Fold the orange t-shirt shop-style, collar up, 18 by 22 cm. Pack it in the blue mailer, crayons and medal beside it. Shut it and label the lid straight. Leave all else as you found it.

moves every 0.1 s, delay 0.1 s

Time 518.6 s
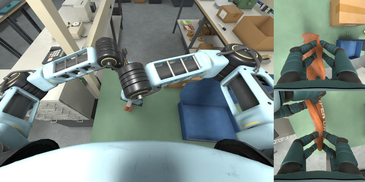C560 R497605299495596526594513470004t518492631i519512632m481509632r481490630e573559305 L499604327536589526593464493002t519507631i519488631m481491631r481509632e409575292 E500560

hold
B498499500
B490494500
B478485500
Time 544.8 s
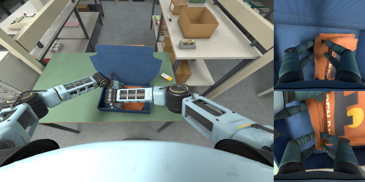C560 R468668321495596526595513470008t519485629i519509628m481511628r481489628e542590291 L470668348536590526593464493031t519524631i519477631m481477631r481523631e404589280 E500560

Rt500499501i500503502m500503502r500497502
hold
Ri500502501
Rt500499501i500502501m500501501r500499501
Rm500502501r500499501
Rr500499501
R502499499m500501500 L502499499
Rt500501500
hold
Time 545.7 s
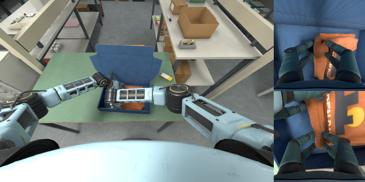C560 R468668321495596526595513470014t519483631i519513630m481515631r481485631e542590291 L470668348536590526593464493032t519524631i519476631m481477631r481523631e404589280 E500560

R502499499 L502499499
hold
hold
hold
R501500499
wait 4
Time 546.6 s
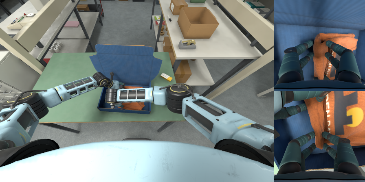C560 R468668321495596526594513470013t519484631i519513630m481515631r481485631e543590292 L470668348536590526593464493032t519524631i519476631m481477631r481523631e404589280 E500560

R498495499 L498495498
R495490499499500500500 L495490498500499501500
R494485498 L494485498
R494482498 L494481497r500501500
R496479498 L496479497500500500500
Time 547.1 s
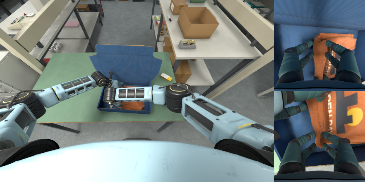C560 R467665320495597526594513470013t519484631i519513630m481515631r481485631e542589292 L468665348535590526593465494032t519524631i519476631m481477631r481523631e403588280 E500560

R499477498 L498477497
R500477498t500492500i500511501m500509501r500491500 L501477497
R501477497 L501477498
R501479498m500508500 L501479498
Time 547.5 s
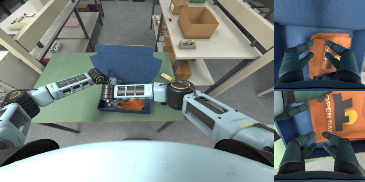C560 R466658320495597526594513470021t519480631i519518631m481518631r481482631e542587294 L468658348535590527593465494032t519524631i519476631m481477631r481524631e400585279 E500560

R501481498i500504500 L501481498
R501487498 L501487498
hold
hold
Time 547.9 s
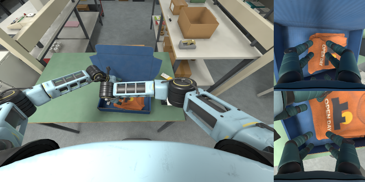C560 R466653320495597526595513470032t519476631i519524631m481524631r481476631e543585295 L468653347535590526593465494032t519524631i519476631m481477631r481524631e398583279 E500560

hold
hold
R508494497499498499500 L497497498500500501500
R515489494499497498500 L492495496499500502500
R521484492498496497500 L488493495
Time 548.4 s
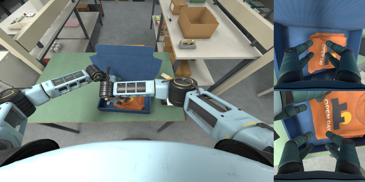C560 R468651319495597525595512471032t519476631i519524631m481524631r481476631e545584296 L467652347535590526594465494032t519524631i519476631m481477631r481524631e397582279 E500560

R524482491498495497500 L486492494499500503500
R526481491497495497500 L485491494499501503500
R528480491497495497500 L484491494499501503500
R529479490496495496500 L483491494499501504500
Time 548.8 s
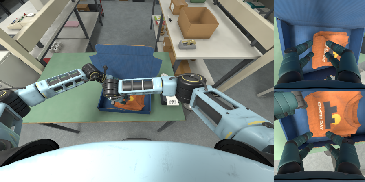C560 R474646317497597523597509476032t519476631i519524631m481524631r481476631e551583298 L462650346533591525594468494032t519524631i519476631m481477631r481524631e395580277 E500560

R530478490496494496500 L482491493499500504500
R532479489496494496500 L482490493499500504500
R535481490497494497500 L481489493499500504500
R538485492497495498500 L481489492499501504500
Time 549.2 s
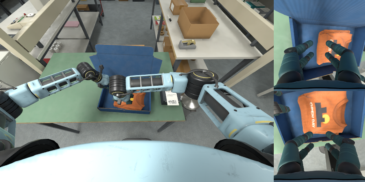C560 R485639313499598519598504482032t519476631i519524631m481524631r481476631e562579301 L456646343529593524596472494032t519524631i519476631m481477631r481524631e391577274 E500560

R541489494498496498500 L480489492499501504500
R543492496498497499500 L480489492498501504500
R544494497498497499500 L479489492498500504500
R545494497498497499500 L479489492498500504500
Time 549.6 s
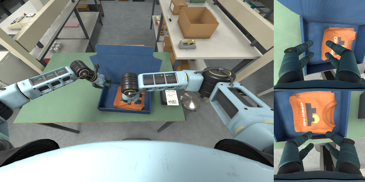C560 R498636312499599517599503486032t519476631i519524631m481524631r481476631e575577300 L449643341525594522597476493032t519524631i519476631m481476631r481524631e387574271 E500560

R545495496498497499500 L479489492499500504500
R545494496498496499500 L479491492498501504500
R545495496498496499500 L479492491498501505500
R545495497498497499500 L479495490497501505500
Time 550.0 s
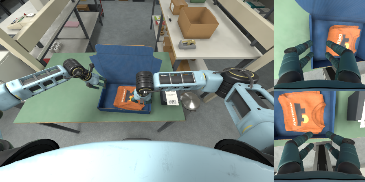C560 R510634311499599515599502490032t519476631i519524631m481524631r481476631e585575298 L442641339522595521598479493032t519524631i519476631m481476631r481524631e385571269 E500560

R545495497498497499500 L479497489497501504500
R544495497498497499500 L479499489496500504500
R543495497498497499500 L479499489496500504500
R541495496498497499500 L480499489496500504500
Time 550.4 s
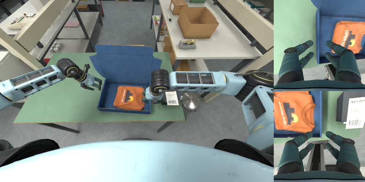C560 R526633311499599513600502494032t519476631i519524631m481524631r481476631e601571290 L434640336517597517599484493032t519524631i519476631m481476631r481524631e382569265 E500560

R540495496498497499500 L480499489496501504500
R538495497498497499500 L481499489497501504500
R537495497498497499500 L482499490497501504500
R535496497 L483499490497500503500
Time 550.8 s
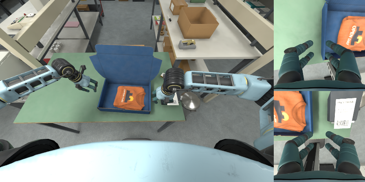C560 R538631310500599511600501497032t519476631i519524631m481524631r481476631e611567282 L428640332513598513599488493032t519524631i519476631m481476631r481524631e381567263 E500560

R534496497499498499500 L484500491497500503500
R532496497499498499500 L484500491497500503500
R529496498499498499500 L486500492497500503500
R521497498 L490499494
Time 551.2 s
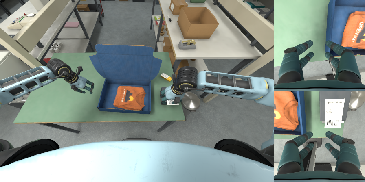C560 R547630309500600510600500499032t519476631i519524631m481524631r481476631e617565276 L423640330510599510599490493032t519524631i519476631m481476631r481524631e380566261 E500560

L495499496
R505499499500499500500
R501500499
hold
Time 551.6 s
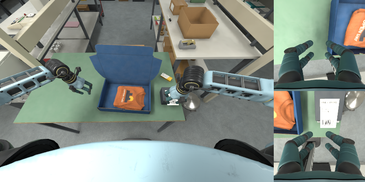C560 R551630309500600509600500501032t519476631i519524631m481524631r481476631e620563272 L421640329509599509599492494032t519524631i519476631m481476631r481524631e379565260 E500560

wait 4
R500500499
hold
hold
Rt500498501i500502501m500502501r500498501
Rt500488503i500512503m500512503r500488503
Rt500473503i500527503m500527503r500473503
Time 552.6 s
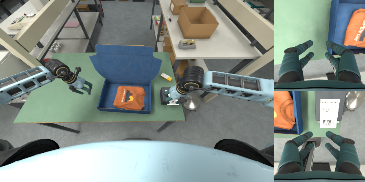C560 R551630309500600509600500501037t519473632i519526632m481527632r481474632e620564272 L421640329509599509599492494032t519524631i519476631m481476631r481524631e379565260 E500560

Rt500464500i500533501m500535501r500467501
Ri500532497m500532497r500468497
Rt500482496
Rt500492498i500512497m500510497
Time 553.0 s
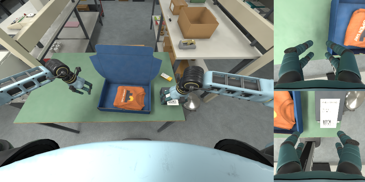C560 R551630309500600509600500501103t518439633i519558633m481559633r481442633e620564272 L421640329509599509599492494032t519524631i519476631m481477631r481524631e379565260 E500560

hold
hold
R507502507499504500500t500503501i500496502m500496502r500504502
R515504515499509500500t500512503i500482504m500482504r500518504
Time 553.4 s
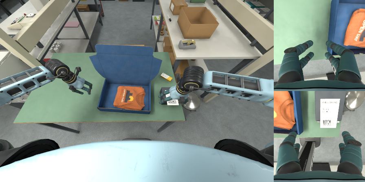C560 R551630310500600509600500500112t518434631i519565631m481565631r481435631e620564272 L421640329509599509599492494032t519524631i519476631m481476631r481524631e379565260 E500560

R522506523498513501500t500504501i500494502m500494502r500506502
R526507527498516501500t500512503i500481504m500480504r500520504
R529508530498518501500t500497498i500506497m500507497r500493497
R531509532498519501500t500504501i500494501m500494501r500506501
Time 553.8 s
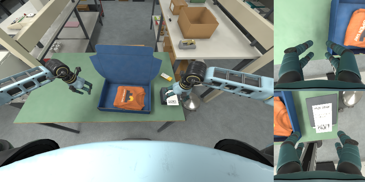C560 R559632318500600506599501484091t518444634i519551635m481550635r481450635e620563271 L421640329509599509599492494032t519524631i519476631m481476631r481524631e379565260 E500560

R533510534498519500500t500511501i500482500m500482500r500518500
R534510535498520500500t500499499i500501499m500501499r500499499
R533509535498520500500t500492497i500512496m500513496r500487496
R532509535498520501500m500519496
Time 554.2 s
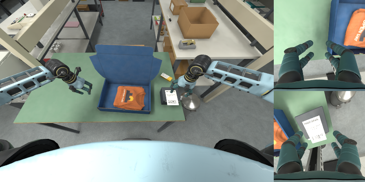C560 R568635328501600503594500466083t518447634i519546635m481546635r481454635e620564272 L421640329509599509599492494032t519524631i519476631m481476631r481524631e379565260 E500560

R531509533499519501500t500494498
R530509531499518501500
R528508529499516500500
R525506525499514500500
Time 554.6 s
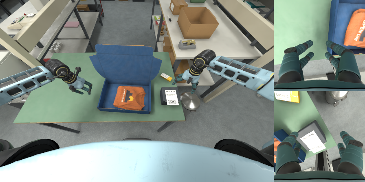C560 R579639340500600500584500445107t518438631i519561631m481562631r481438631e617565275 L421640329509599509599492494032t519524631i519476631m481476631r481524631e379565260 E500560

R517504517499510500500
hold
hold
R501500500
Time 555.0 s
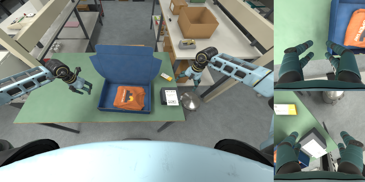C560 R583640344500600499578500438107t518438631i519561631m481562631r481438631e615566277 L421640329509599509599492494032t519524631i519476631m481476631r481524631e379565260 E500560

Re499497502
hold
hold
hold
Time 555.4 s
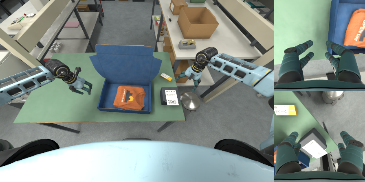C560 R583640344500600499578500438107t518438631i519561631m481562631r481438631e615566277 L421640329509599509599492494032t519524631i519476631m481476631r481524631e379565260 E500560

hold
hold
B507504500
B518511500
B530518500
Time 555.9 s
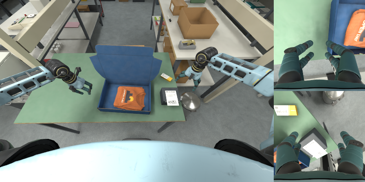C560 R582640345499600500578501438107t518438631i519562631m481562631r481438631e614566280 L421639330508599509599492494032t519524631i519476631m481476631r481524631e378565263 E500560

B539523499
B545527499
B547528499
B545527500
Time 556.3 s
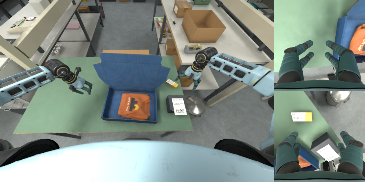C560 R583640344500600499578500438107t518438631i519562631m481562631r481438631e615566277 L421640329509599508599492494032t519524631i519476631m481476631r481524631e380565260 E500560

B539523500
B530518500
B519511499
B508505500
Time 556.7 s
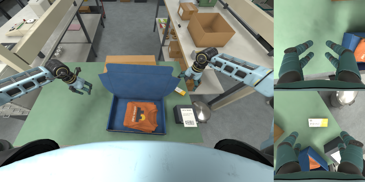C560 R583640343500600499578499438107t518438631i519562631m481562631r481438631e617565275 L422640328509599508599491494032t519524631i519476631m481476631r481524631e380565258 E500560

hold
hold
hold
hold
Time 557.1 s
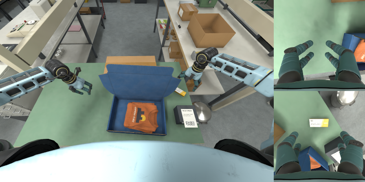C560 R583640344500600500578500438107t518438631i519562631m481562631r481438631e615566278 L421640329509599509599492494032t519524631i519476631m481476631r481524631e379565261 E500560

hold
hold
hold
hold
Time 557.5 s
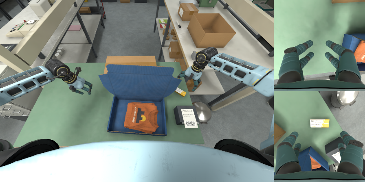C560 R583640344500600499578500438107t518438631i519562631m481562631r481438631e615565277 L421640329509599508599492494032t519524631i519476631m481476631r481524631e379565260 E500560

hold
hold
hold
R500509500t500497500i500504500m500503500r500497500
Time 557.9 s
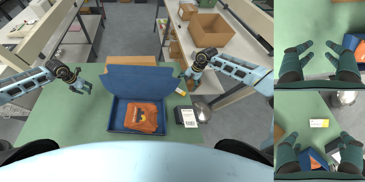C560 R583640344500600499578500438107t518438631i519562631m481562631r481438631e615566277 L421640329509599509599492494032t519524631i519476631m481476631r481524631e379565260 E500560

R500518501
R500528502i500503500
R500533503501501500500
R499536503
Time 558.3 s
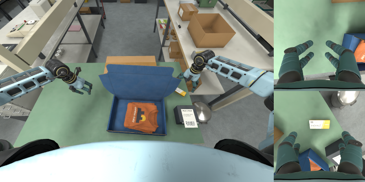C560 R583646345500600499578500438112t518435631i519565631m481565631r481435631e614567279 L421640329509599509599492494032t519524631i519476631m481476631r481524631e379565260 E500560

R499538503
R499538502
R500538500
R500535499
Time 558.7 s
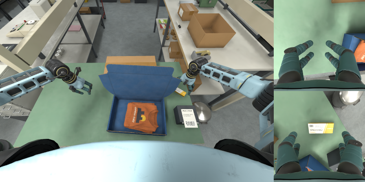C560 R583660346500600500578500437112t518435631i519565631m481565631r481435631e609574281 L421640329509599509599492494032t519524631i519476631m481476631r481524631e379565260 E500560

R500531499
R500521499
hold
hold
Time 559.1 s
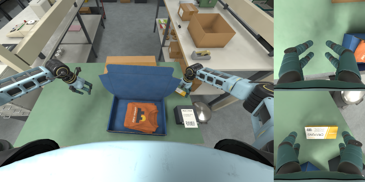C560 R583668346500600500578500437112t518435631i519565631m481565631r481435631e607577282 L421640329509599509599492494032t519524631i519476631m481476631r481524631e379565260 E500560

hold
hold
R501502496
R501505493
R501508492
